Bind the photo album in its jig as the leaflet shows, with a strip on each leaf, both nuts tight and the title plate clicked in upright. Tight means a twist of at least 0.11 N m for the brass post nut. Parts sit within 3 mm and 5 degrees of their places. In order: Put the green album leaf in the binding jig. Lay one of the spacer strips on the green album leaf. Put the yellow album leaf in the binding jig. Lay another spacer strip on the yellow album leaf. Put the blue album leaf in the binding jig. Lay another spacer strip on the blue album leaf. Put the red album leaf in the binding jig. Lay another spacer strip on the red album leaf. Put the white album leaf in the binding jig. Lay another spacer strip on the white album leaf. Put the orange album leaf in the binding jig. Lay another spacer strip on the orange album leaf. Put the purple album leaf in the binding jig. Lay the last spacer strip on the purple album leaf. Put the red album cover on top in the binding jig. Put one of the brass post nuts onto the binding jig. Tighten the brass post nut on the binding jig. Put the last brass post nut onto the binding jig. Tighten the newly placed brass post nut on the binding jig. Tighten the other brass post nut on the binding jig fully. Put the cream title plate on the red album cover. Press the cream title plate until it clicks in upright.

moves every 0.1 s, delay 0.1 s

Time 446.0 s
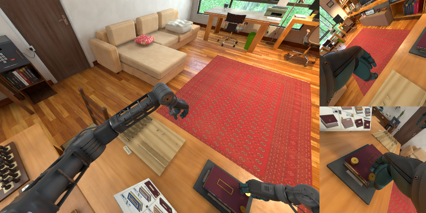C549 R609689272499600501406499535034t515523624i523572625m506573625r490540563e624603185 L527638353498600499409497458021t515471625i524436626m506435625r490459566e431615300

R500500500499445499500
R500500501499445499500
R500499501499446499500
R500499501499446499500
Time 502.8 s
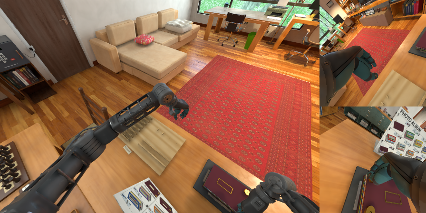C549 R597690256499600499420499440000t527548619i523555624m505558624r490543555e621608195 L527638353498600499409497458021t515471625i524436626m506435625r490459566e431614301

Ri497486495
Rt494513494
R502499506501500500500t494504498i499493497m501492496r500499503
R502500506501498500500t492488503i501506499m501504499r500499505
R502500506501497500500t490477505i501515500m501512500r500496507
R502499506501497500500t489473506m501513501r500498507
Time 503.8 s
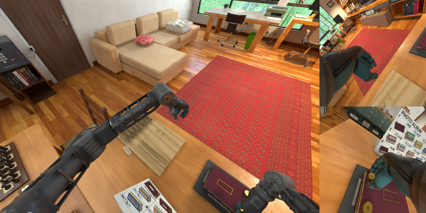C549 R597690258499600501423499436037t515518625i524570625m506571625r490540566e621608196 L527638353498600499409497458021t515471625i524436626m506435625r490459566e431615300

Rt502508499
hold
Rt502505500i500496500m500495500
Rt501504500
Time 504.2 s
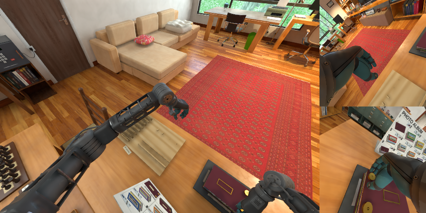C549 R597690258499600500423500436033t514522624i524570625m506570625r490540566e621608196 L527638353498600499409497458021t515471625i524436626m506435625r490459566e431615300

Rm500495500
Rt500504500i500496500m500494499
Ri500496500
Rt500504500i500496500m500498500
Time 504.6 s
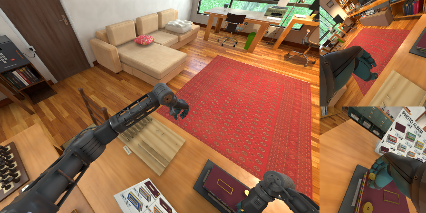C549 R597690257499600500423500436024t515526624i524565625m506564625r490540566e621608196 L527638353498600499409497458021t515471625i524436626m506435625r490459566e431615300

Rt500504500i500496500m500501500
Rt501500500i500501500m500499500
Rt501510497i499495498m500493497r500500499
Rt502521493i498490496m499488495r500500497
hold
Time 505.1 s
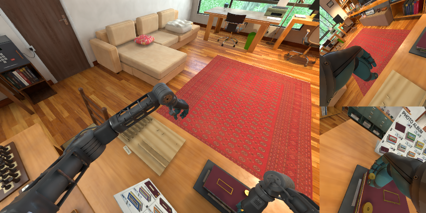C549 R597690257499600500423500436018t515529624i524562625m507563625r490540566e621608196 L527638353498600499409497458021t515471625i524436626m506435625r490459566e431615300

Ri499490497m499489496r500500497
Rr500500497
hold
Rr500500497
hold
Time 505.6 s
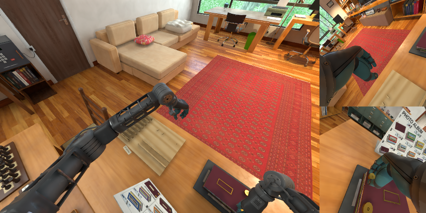C549 R597690257499600500423500436016t515530624i524561625m506562625r490540561e621608196 L527638353498600499409497458021t515471625i524436626m506435625r490459566e431615300

Rr500501497
R500500500500505500500
R500500500500513500500
R500500500500518500500r500501498
R500500500500520500500
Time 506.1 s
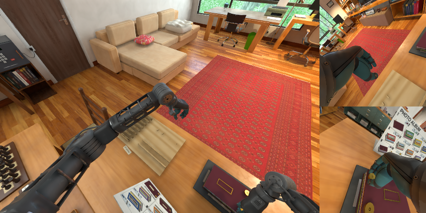C549 R597690257499600500418499442016t515530624i524561625m506562625r490541558e621608194 L527638353498600499409497458021t515471625i524436626m506435625r490459566e431615300

R500500501500520500500
R500500501500520500500t502522492i498491497m500487494r500502499
R501500502501520500500t503524491i498491497m500485493
R501500502501520500500t505527489i498490496m499483492
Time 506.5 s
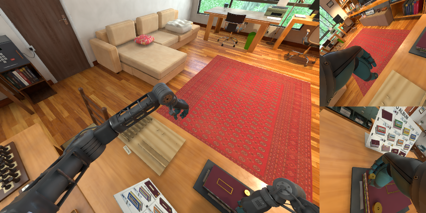C549 R597690257499600500405499468015t513531623i524559624m506563626r490542556e622606189 L527638353498600499409497458021t515471625i524436626m506435625r490459566e431614300

R501500502501517500500
R500500503501512500500m498481491
R500500502500495500500t509526490i498492497
hold
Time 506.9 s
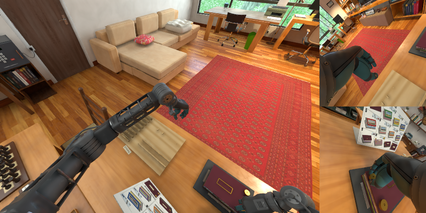C549 R597690257499600500400499490014t511532623i524558624m506564626r490544555e623604184 L527638353498600499409497458021t515471625i524436626m506435625r490459566e431614300

hold
hold
hold
R500500501500504500500
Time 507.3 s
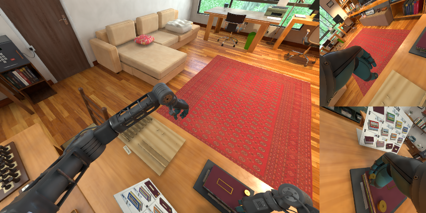C549 R597690257499600500402499482014t512532623i524558624m507564626r490544555e623605186 L527638353498600499409497458021t515471625i524436626m506435625r490459566e431614300

R500500501500507500500t508527489
R500500501500508500500
R500500502500508500500
R501500502501506500500
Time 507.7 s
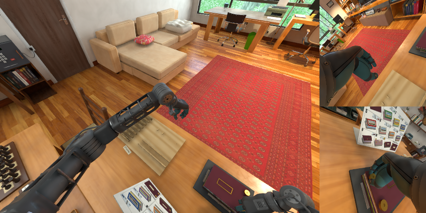C549 R597690257499600499401499490014t513531623i524558624m507564626r490544555e623604184 L527638353498600499409497458021t515471625i524436626m506435625r490459566e431614300

Rt510527489m498480490
hold
hold
Ri497490496m502482491
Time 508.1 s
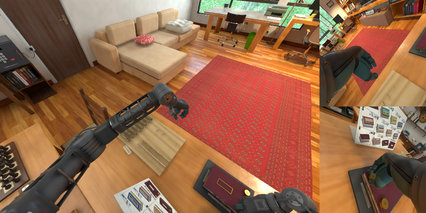C549 R597690257499600500400499495013t513532623i524559624m504563625r490544555e623604183 L527638353498600499409497458021t515471625i524436626m506435625r490459566e431614300

hold
R500499500500500499500t507520493i498492497m501487494
R500499499499497499500t501507498i499496499m498495498
R501500499499494500500t498500500i500499500m498501500
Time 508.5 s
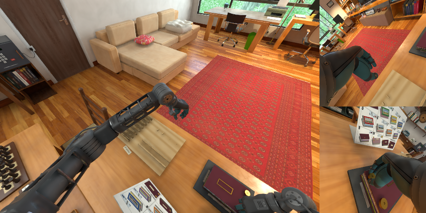C549 R597690257499600500400499494015t515532623i524560625m507562625r490544555e623604183 L527638353498600499409497458021t515471625i524436626m506435625r490459566e431615300

Rt499497500i500502500m499503500
R500499499t499496500i500504500m499505500
R500496500t500492500i500509500m500508500r500498504
R500493500t501494500i499509500m501508500r500499505
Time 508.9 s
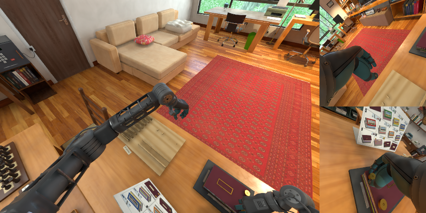C549 R597690257499600500401499489020t514529624i525563625m504566625r490544555e623604184 L527638353498600499409497458021t515471625i524436626m506435625r490459566e431614300

R500489501i499506500m502503500r500499505
R500487500i499502500r500499506
R500486500t501500500m501498500
R500488500t501500501r500498504
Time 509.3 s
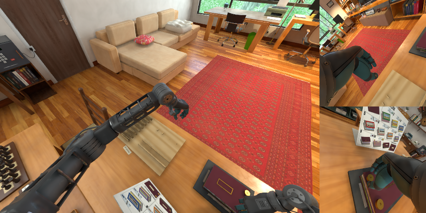C549 R597686257499600500401499489033t514523624i524571625m505572625r490542562e624603183 L527638353498600499409497458021t515471625i524436626m506435625r490459566e431615300

R499493500
hold
Rr500500501
hold
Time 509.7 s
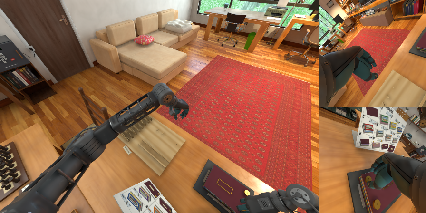C549 R597683257499600500401499489032t515523624i524571625m506571625r490540566e624601182 L527638353498600499409497458021t515471625i524436626m506435625r490459566e431615300

R501499501
R502498505500502500500
R503497511501504500500
R506494521501508500500
R510491530500512500500
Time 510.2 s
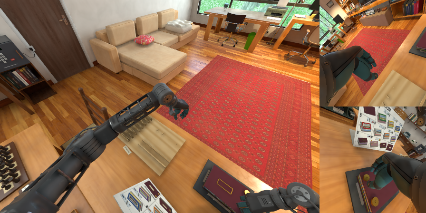C549 R598682260499600500400499493032t515523624i524571625m506571625r490540566e624602183 L527638353498600499409497458021t515471625i524436626m506435625r490459566e431615300

R514488538500516500500
R518486542500518500500
R523484541500520499500
R527483538500520499500
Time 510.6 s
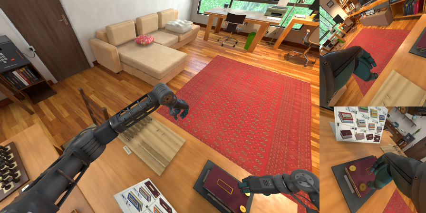C549 R604676276499600500401499516032t515523624i524571625m506571625r490540566e623604190 L527638353498600499409497458021t515471625i524436626m506435625r490459566e431615300

R531482534501520500500
R534482531501519500500
R538482525500519499500
R540481521500519499500
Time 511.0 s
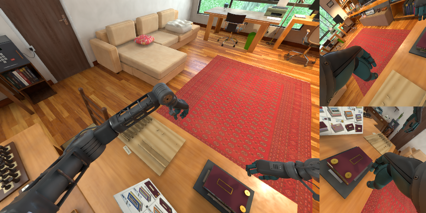C549 R618669290499600500410499544032t515523624i524571625m506571625r490540566e622604198 L527638353498600499409497458021t515471625i524436626m506435625r490459566e431615300

R543481514500520499500
R545482509500519499500
R546482503501519499500
R546483498501519500500
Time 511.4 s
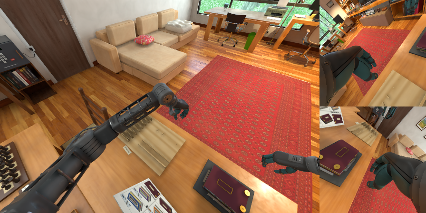C549 R636661296500600500426500567032t515523624i524571625m506571625r490540566e622601201 L527638353498600499409497458021t515471625i524436626m506435625r490459566e431615300

R547484492500520500500
R546485488500519500500
R541487486500517499500
R534490486500515499500
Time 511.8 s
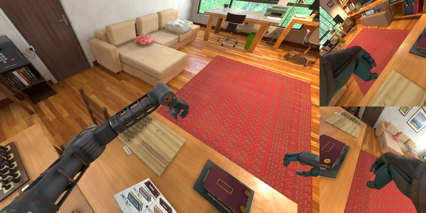C549 R655654292500600500447500585032t515523624i524571625m506571625r490540566e624597200 L527638353498600499409498458021t515471625i524436626m506435625r490459566e431615300

R524493490500511499500
R515495494500506500500
R507498497500503500500
hold
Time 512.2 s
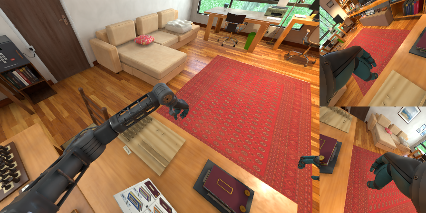C549 R664652289500600500459500591032t515523624i524571625m506571625r490540566e625595197 L527638353498600499409497458021t515471625i524436626m506435625r490459566e431615300

hold
hold
hold
Lt500504500i500494501m500504498
Lt500517502i498480503m499515486
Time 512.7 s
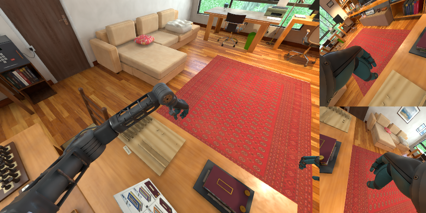C549 R665652288500600500460500592032t515523624i524571625m506571625r490540566e625595197 L527638353498600499409497458021t515471625i524435626m506436625r490459566e431615300

Lt500531501i496469501m499521468
Lt501533499i493467497m500514460
Lt500526496i494478495m501506465
Lt500514497i495489497m501500482
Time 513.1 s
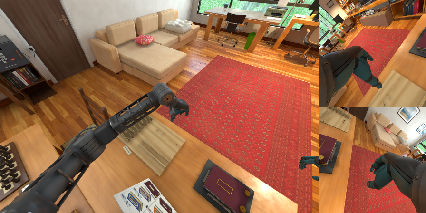C549 R664652288500600500460500592032t515523624i524571625m506571625r490540566e625595197 L527638353498600499409497458059t515503626i518401626m505456587r490459566e431615300

Lm500500492
hold
Lt500491501i500505501
L497502499i500505501
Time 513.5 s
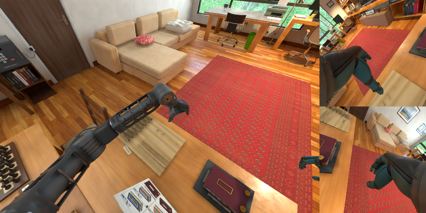C549 R665652288500600500460500592032t515523624i524571625m506571625r490540566e625595197 L527638353498600499409497458071t515512623i515396624m506456575r490459566e431615300

L493504499500499500500t500491501i500505501
L489506498t500493500i500501499
L487507498500499500500t500494500
L483510497500498500500t500494500
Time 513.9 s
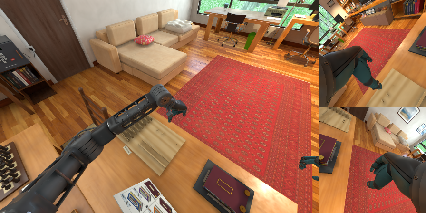C549 R664652288500600500460500592032t515523624i524571625m506571625r490540566e625595197 L524640352498600499410497457054t515500624i515406627m506456575r490459566e428616300

L479512497500497500500t500493500i500496498
L475515495500497500500t500494500i500496498
L472516495500497500500t500494500i500491498
L470517495500497500500t500495500
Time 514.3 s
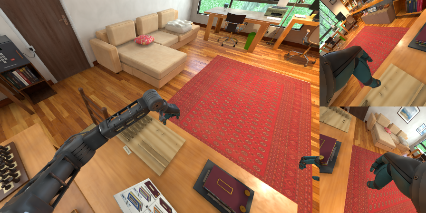C549 R665652288500600500460500592032t515523624i524571625m506571625r490540566e625595197 L515645351498600499411498454046t515492624i515407627m506456575r490459566e420619297

L469517495500497500500t500495500i500493498
L469517495500497499500t500496500
L469517495500497499500t500497500
L470518495500497500500t500497500
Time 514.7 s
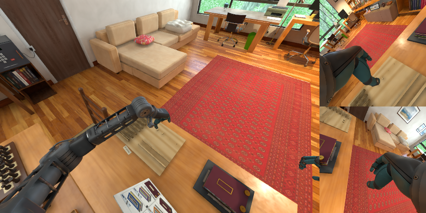C549 R665652288500600500460500592032t515523624i524571625m506571625r490540566e625595197 L502652349499600500414499450043t515487624i515401626m506456575r490459566e407622292

L470517495500497500500t500497500
L469517495500496500500
L469517494500496500500t500498500
L469517494500497500500t500501500i500498499
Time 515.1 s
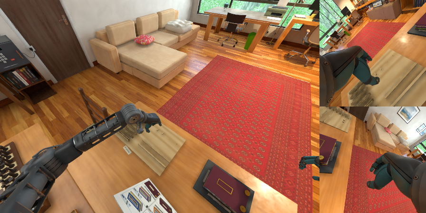C549 R664652288500600500460500592032t515523624i524571625m506571625r490540566e625595197 L489660347499600500416499445040t515484624i515402626m506456575r490459566e395623285

L470518495499497500500t500496500i500504501m500500498r500500499
L470518496500497500500t500498500i500501499m501500500r500501500
L470517495500497500500i500499499
L469517494500497500500t500499500i500497498m500500501r500500501
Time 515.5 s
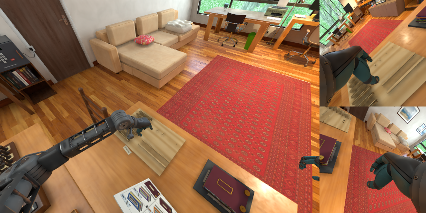C549 R665652288500600500460500592032t515523624i524571625m506571625r490540566e625595197 L476667345499600500419499441036t515482624i515406627m506456574r490460565e385622278

L469517495500496500500i500496498
L469517495500496500500t500499500
L470517495500497500500t500498500i500493498
L469517495500497499500i500491498
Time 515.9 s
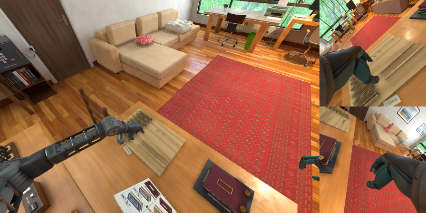C549 R665652288500600500460500592032t515523624i524571625m506571625r490540566e625595197 L463674342499600500422499437035t515481624i515407627m506456574r490460566e375618272

L469517495500497500500
L469517495500497500500i499499500
L471517496500497500500t501493499i500509502m500500497r500500497
L474515496500497500500t500498500i500503500m500501500r500500499
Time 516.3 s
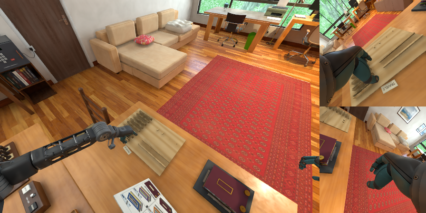C549 R665652288500600500460500592032t515523624i524571625m506571625r490540566e625595197 L450682340500600500425500434036t515480624i515401626m506456574r490460566e368612266

L477513496500497500500m500500501r500500501
L481510497t500501500i500498498r500500502
L484509498500498500500i500501499r500500501
L489506499t500499500i500504499
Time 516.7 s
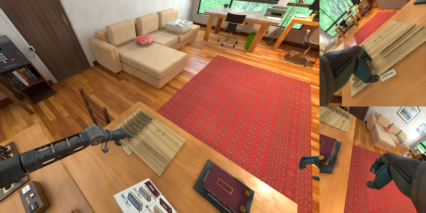C549 R664652288500600500460500592032t515523624i524571625m506571625r490540566e625595197 L441687339500600500428500431032t515477624i515405626m506456575r490460566e363607263

L492505499i500505500
Li500506500
L498501500i500506500
L500500500t500504500i500506500
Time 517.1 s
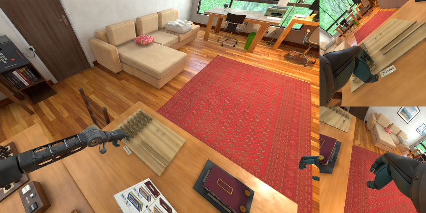C549 R664652288500600500460500592032t515523624i524571625m506571625r490540566e625595197 L438689339500600500428500430028t515476624i515411625m506456575r490460566e362605263

Li500506500
Li500506500
Lt500502500i500505500
Lt500502500i500505500
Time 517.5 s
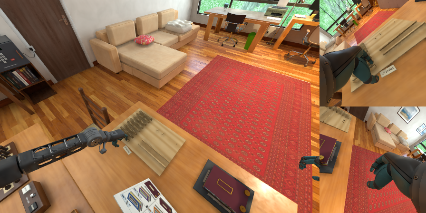C549 R665652288500600500460500592032t515523624i524571625m506571625r490540566e625595197 L438689339500600500428500430028t515480624i515419625m506456575r490460566e362605263

L502502499i500505500
L503503498i500505500
L503504497t500501500i500504500
L503505497i500504500
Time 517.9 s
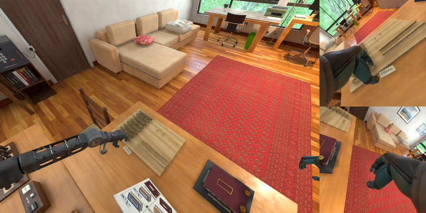C549 R665652288500600500460500592032t515523624i524571625m506571625r490540566e625595197 L439689338500600500428500430026t515482624i515424625m506456575r490460566e363606263

L504507496500500499500i500504500
L505508495i499504500
L506510495i499504500
L507511495i500504500
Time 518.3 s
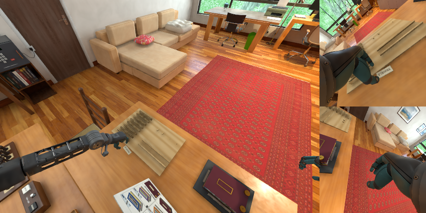C549 R664652288500600500460500592032t515523624i524571625m506571625r490540566e625595197 L441692336501600500428501430025t515482624i515429625m506456575r490460566e363608262

L506511495499500500500i500505500
L505510496i500505500
L504509497i500505500
L503509497i500505500
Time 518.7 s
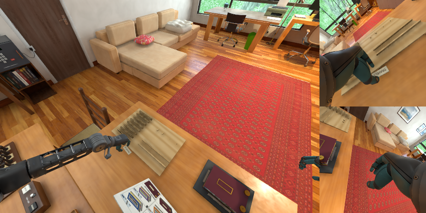C549 R664652288500600500460500592032t515523624i524571625m506571625r490540566e625595197 L443697335501600499428500430022t515482624i515434625m506456575r490460566e365612261

L502508498i500505500
L502507499i500505500
L501505500i501505500
L500503500i501505500
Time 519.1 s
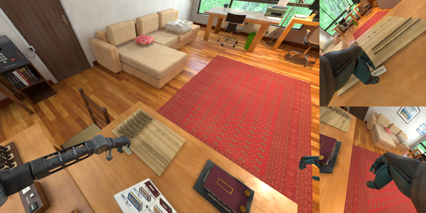C549 R664652288500600500460500592032t515523624i524571625m506571625r490540566e625595197 L444700334501600499428500430019t515482624i516440626m506456575r490460566e366614261

L500502500i501505500
L500502500i500505500
Li500505500
L500501500t500493499i500505498m500500499
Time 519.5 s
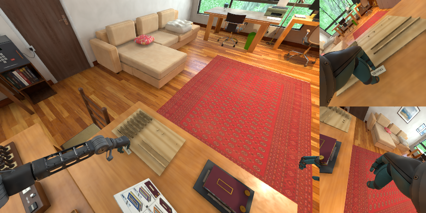C549 R665652288500600500460500592032t515523624i524571625m506571625r490540566e625595197 L444701334501600499428500430016t515482624i516446626m506456575r490460566e367615261

Lt500496500i500502499
Lt500494501i500501500
Lt500495501
Lt500494500
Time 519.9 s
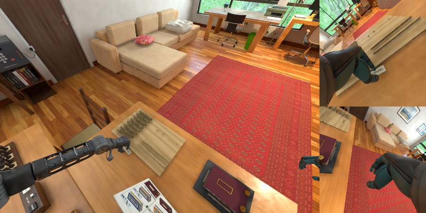C549 R665652288500600500460500592032t515523624i524571625m506571625r490540566e625595197 L444701334501600499428500430010t515477624i517448626m506456574r490460566e367615261

Lt500492500
Lt500493500
Lt500494500
Lt500494500
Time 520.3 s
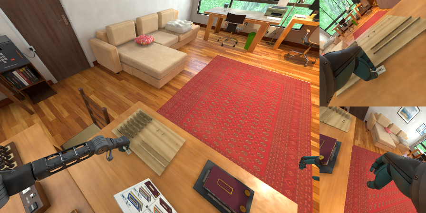C549 R664652288500600500460500592032t515523624i524571625m506571625r490540566e625595197 L444701334501600499428500430001t515468625i517449625m506456574r490460566e367615261

L499501499t500494500
L499502499t500494500
L499504500501500500500t500494500
L499505500t500494500
